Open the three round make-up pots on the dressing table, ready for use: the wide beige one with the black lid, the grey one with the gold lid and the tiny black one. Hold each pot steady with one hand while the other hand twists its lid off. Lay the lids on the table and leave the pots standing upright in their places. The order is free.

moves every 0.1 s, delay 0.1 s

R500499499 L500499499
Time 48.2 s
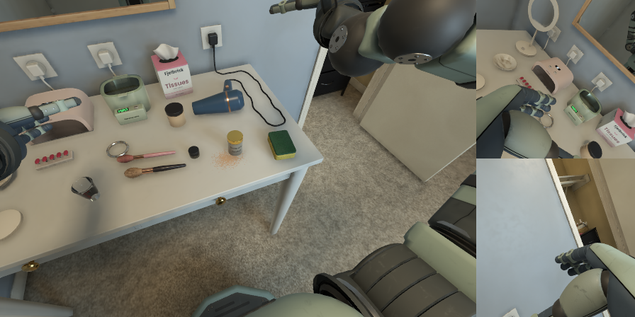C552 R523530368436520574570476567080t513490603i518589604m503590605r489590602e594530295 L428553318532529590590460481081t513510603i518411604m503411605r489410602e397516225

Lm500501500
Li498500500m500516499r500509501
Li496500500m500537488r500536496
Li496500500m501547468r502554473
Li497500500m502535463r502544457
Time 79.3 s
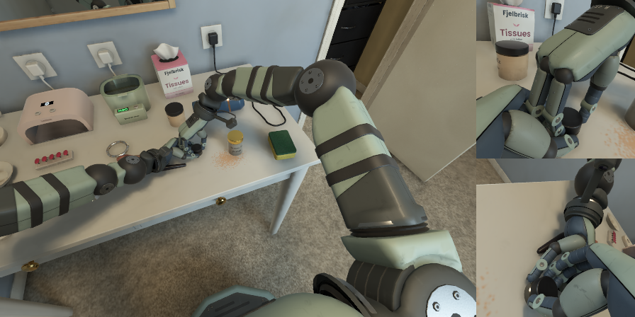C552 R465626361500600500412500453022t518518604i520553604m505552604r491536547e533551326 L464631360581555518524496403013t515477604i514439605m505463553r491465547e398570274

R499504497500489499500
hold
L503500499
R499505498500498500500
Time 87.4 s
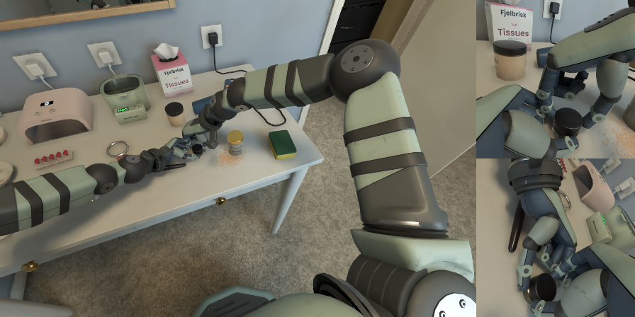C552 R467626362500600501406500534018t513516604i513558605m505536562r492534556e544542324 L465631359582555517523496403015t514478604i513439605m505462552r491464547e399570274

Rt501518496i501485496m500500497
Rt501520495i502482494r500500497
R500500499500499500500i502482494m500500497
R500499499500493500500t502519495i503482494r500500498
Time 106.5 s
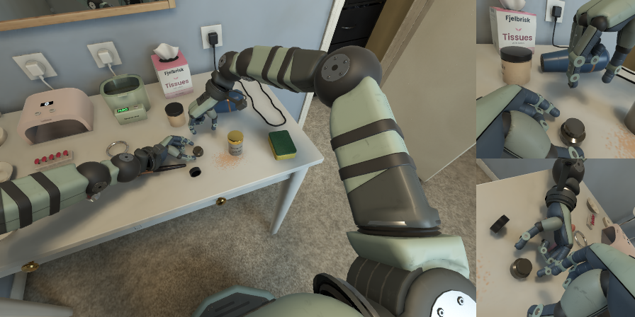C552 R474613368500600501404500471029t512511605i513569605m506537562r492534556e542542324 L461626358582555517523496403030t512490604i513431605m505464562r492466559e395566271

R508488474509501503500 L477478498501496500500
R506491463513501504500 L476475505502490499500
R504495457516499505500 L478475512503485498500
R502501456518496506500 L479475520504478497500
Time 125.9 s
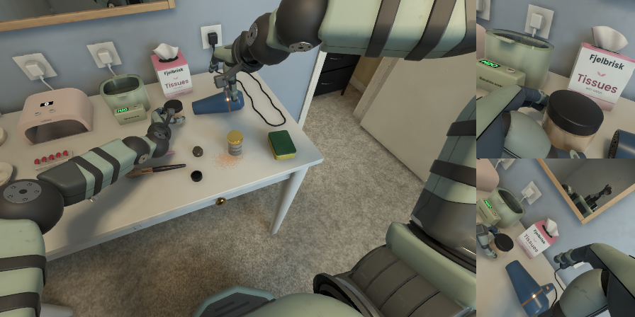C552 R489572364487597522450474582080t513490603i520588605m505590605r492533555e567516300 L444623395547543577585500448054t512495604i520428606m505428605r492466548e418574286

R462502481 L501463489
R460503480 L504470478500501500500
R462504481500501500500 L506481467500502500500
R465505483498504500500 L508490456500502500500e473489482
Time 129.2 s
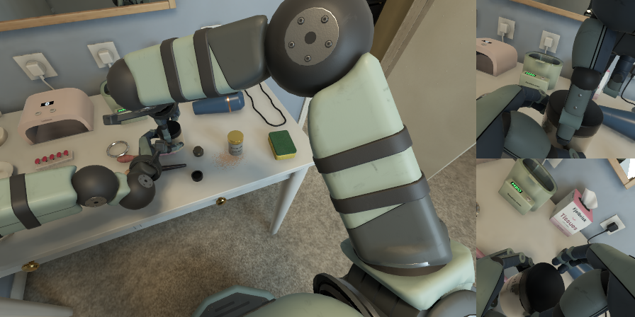C552 R455597352500600500484500599069t513499604i520582605m505580605r492533555e516521302 L453606351552542574582500442053t512494605i520429605m505429605r491464547e395559269

hold
Rt499505500i500496500m500496500
Rt499506500i500495500m500495500
Rt500506500i500495500m500495500
Rt500506500i500494500m500495500
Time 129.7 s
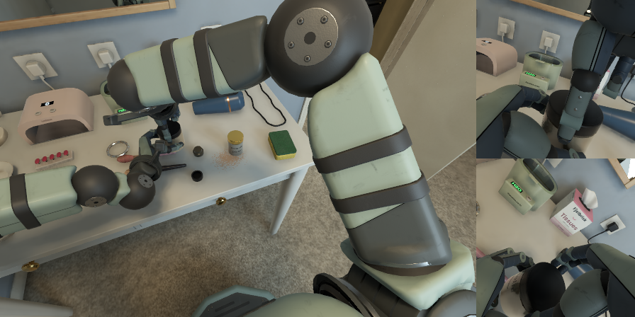C552 R455597352500600500484500599060t512503604i520576605m505576605r492533555e516522302 L453606351552542574582500442053t512494605i520429605m505429605r491464547e395559269

Rt500505500i500494500m500495500
Rt500501500i500495500m500495500
Ri500499500m500495500
Rt500507500i499497500m500498500
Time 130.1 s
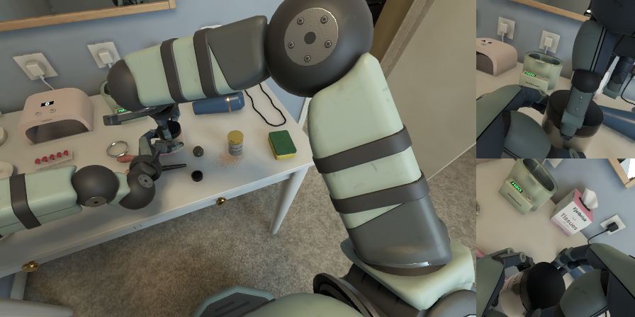C552 R455596352500600500484500599053t512505604i520571605m505571605r492533555e516522302 L453606351552542574582500442053t512494605i520429605m505429605r491464547e395559269

Rt501522498i499491500m500492499r500500498
Rt503535493i499484498m500486497
Rt503537491i499481498m500483496r500500497
Rt504537490i498479497m500482495
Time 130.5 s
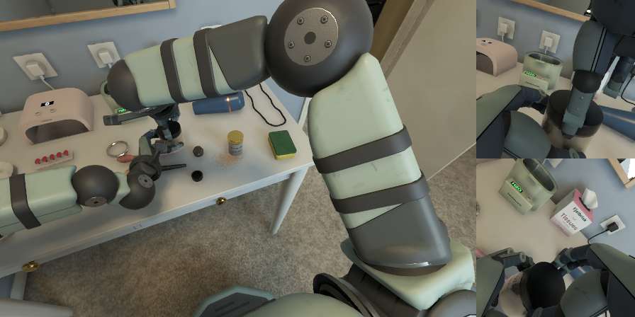C552 R455597352500600500484500599049t512508604i521571605m505570605r492533554e516522302 L453606351552542574582500442053t512494605i520429605m505429605r491464547e395559269

Rr500500498
Rr500500498
Rr500500498
R501499499500499500500 L501499499500501500500
R501499499500497500500r500500498 L501499499500502500500
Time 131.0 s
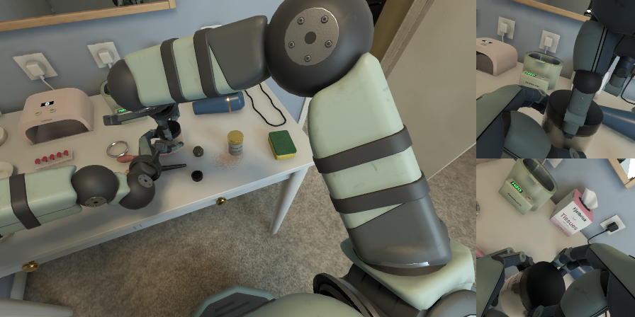C552 R455596352500600500484500599048t512509605i521571605m505570605r492533550e517521302 L453606351553542574581500442053t513494605i520429605m505429605r491464547e395559269

R501499499500494500500e507502507 L501499499500503500500
R501500499500492500500 L501499499500504500500
R501500500500490501500r500501499 L501499500500505500500
R501499499500489501500 L501499500500506500500
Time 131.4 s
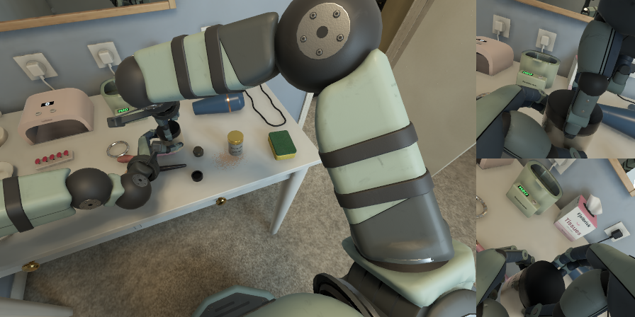C552 R455597352500600500474500596048t516509605i520571605m505569605r492534549e520522304 L453607351557542571578500438053t514494605i520429605m505429605r491464547e393557267

R501499499500488500500 L501498500500506500500
R500499499500486500500t496536489r500501499 L500498499500507500500
R500499499500481500500t494536489m501485496 L500499500500510500500
R501499499500476500500t493536490 L501499501500513500500t499462491i499521497
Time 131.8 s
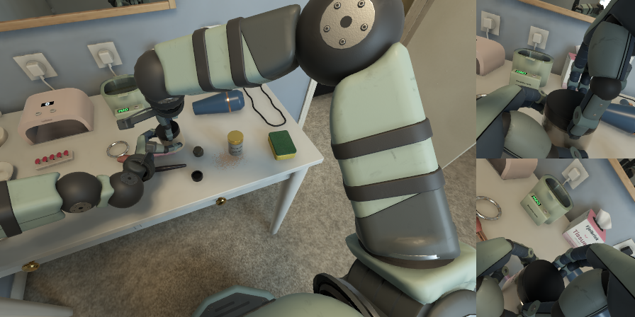C552 R455597352500600500455500589048t519509604i519571605m504568605r492535548e526521306 L453607351563542565572499430053t515494605i520429605m505429605r491464547e391556264

R501500499500468500500t492536490r499501499 L500499501500516500500
R501500499499459501500 L499499501500520500500
R501499499499452501500 L499499502500523501500e491506489
R502499500500447501500t504535490m500482495 L499499503500526501500
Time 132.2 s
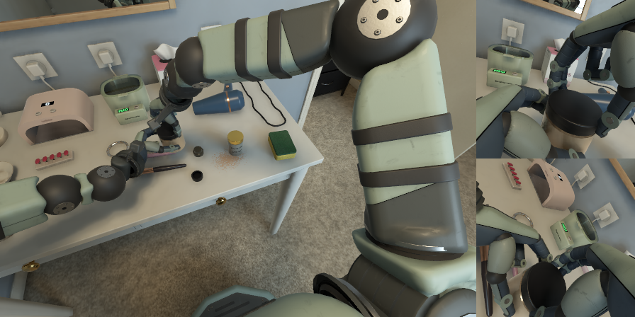C552 R455596352500600499414500551048t508510604i521571606m505570605r491536547e537524312 L453606351578542545550500414053t511494605i520429605m505429605r491464547e387557259

R502499500501447500500 L499499502500526500500
R501499500501449500500 L499499502500525500500
R501499499500456500500 L500500501500521500500t504463491
R501499499500465500500 L500500500500517500500
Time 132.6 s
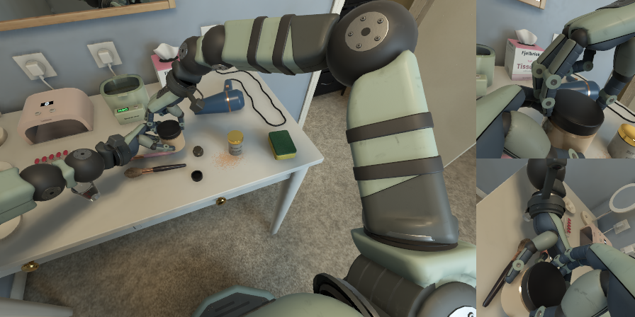C552 R455596352500600500402500481048t509510604i521571606m505570605r491536547e536531317 L453606351589542516517500401053t511494605i521429605m505428605r491464547e387559260

R502499499500477500500t506535490i497479496 L500499499499511500500
R502499499500490500500
hold
hold
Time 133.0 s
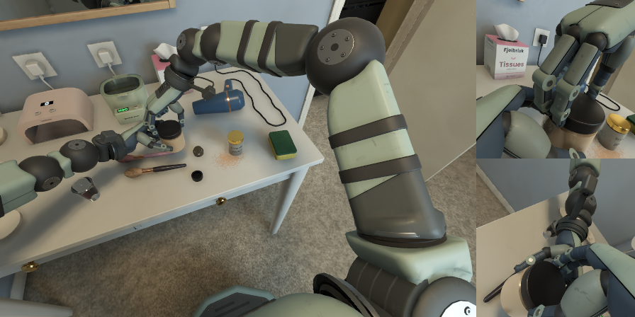C552 R455596352499600500408499461048t512510604i521571605m505570605r491536547e532534318 L453606351590542506507500400053t512494605i521429605m505429605r491464547e388559262

L500500499
Rt501519497i499489499m500490498 Lt503467493i498518497m500515497
Rt499500500i500499500m500499500 Lt502470495i498516498m500514498
Rt500499500i500501500m500501500 Lt502472496m500513498
Lt502474496i499515498m500512498
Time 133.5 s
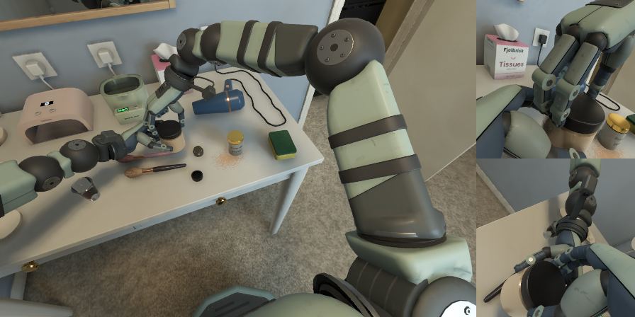C552 R455596352499600500408499461051t512508604i521573605m505572605r491536547e532534318 L453606351590542506507500400053t512494605i520428605m505428605r491464547e388559262

R501500499t500500499 Lt502475496
Rt500499500i499500500m500501500 Lt502475497i499514499m500511498
Rt500495500i500504500m500504500 Lt502476497
Rt501491500i499508500m500508500r500499504
Ri499510500m500511500r501498505
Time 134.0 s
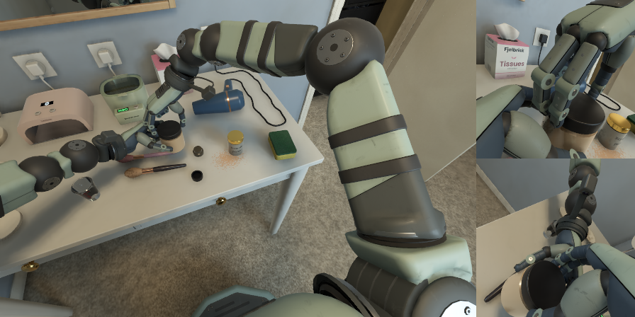C552 R455596352500600499408499461059t512505604i521577605m505575605r491536547e532534318 L453606351590542507508499400054t512495604i520429605m505428605r491464547e388559262

Rt501496500i499505500m500506500r501498506 Lt502477498i498513499m500510499
Ri499500500m500501500r500499505
Rt500501500i500497500m500497500
R501499499500506500500i500497500m500496500r500500502 L501499499500497500500
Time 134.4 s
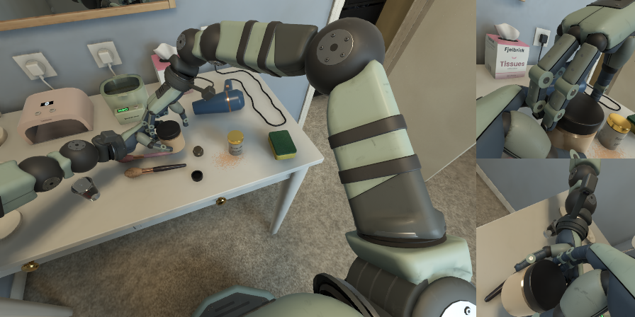C552 R455596352500600500408500461071t513499604i519582605m505582605r492534554e532534318 L453606351590542507508499400054t512495605i519429605m505429605r491464547e388559262

R501499499500516500500i500497500 L501499498500492500500
R501499499500528500500 L501499497501486500500
R501499498500538500500e516487495 L502498497501481500500
R501499498500544500500 L502499497500479500500
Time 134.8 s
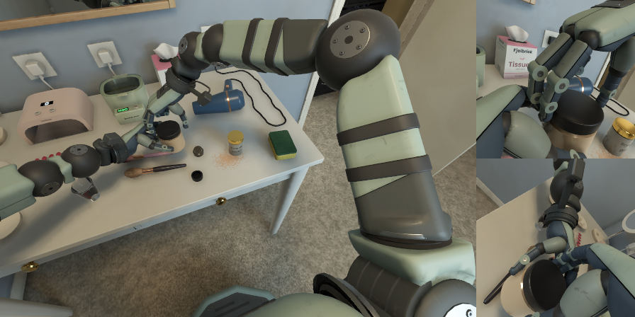C552 R455596352500600499401500483066t512500604i520579605m505579605r492534555e536531317 L453606351589542517519500402054t512495605i519429605m505429605r491464547e387559260

R501499499501547500500 L502499497500478500500
R500499500501548500500 L502500497500477500500
R500499500500548500500 L502499496500476500500
R500499499500547500500 L501499497500477500500e509499512
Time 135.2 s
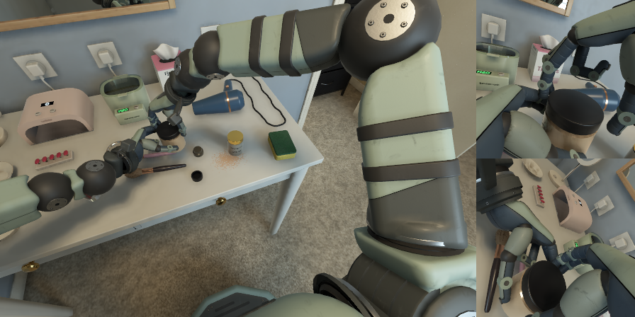C552 R455596352500600500413500549066t512500604i520579605m505579605r492534555e538524312 L453606351579542544549500413054t512495605i519429605m505429605r491464547e387557259

R500499499500547500500 L502499497500478500500
R500499499500542500500 L502500498500480500500
R501499500501534500500 L503499498500484500500
R501499499501523500500t500505500i500497500m500496500 L502499499500489500500
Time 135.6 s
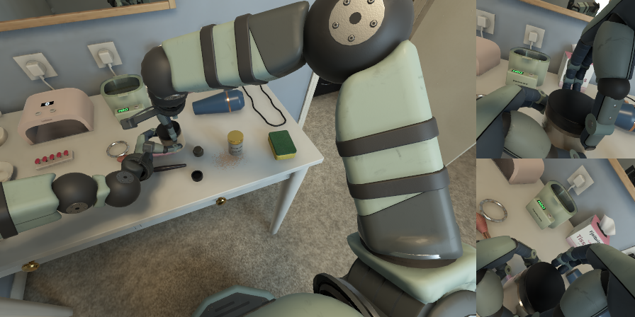C552 R455596352500600500467500594066t512500604i520579605m505579605r492534555e521521304 L453606351559542569576499435054t512495605i519429605m505429605r491464547e393556267

R501500499500511500500t500507500i500495500m500495500
Rt500507500i500495500m500495500 L501499499
Rt500506500i500495500m500495500 L501499499500499501500
R501499499t500500501i500495500m500495500
